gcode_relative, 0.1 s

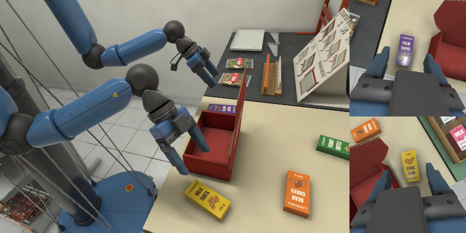R 525 -184 167, 48 -35 -81, -59 -81 0, 74. L 591 201 166, 60 -10 -79, -16 -99 0, 74. Camera 557 -510 573, -15 76 -63, 99 9 -12

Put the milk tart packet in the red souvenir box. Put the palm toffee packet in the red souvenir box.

T1 G91 G1 X0.1 Y0.0 Z-2.5
T2 G91 G1 X0.3 Y0.0 Z-2.2
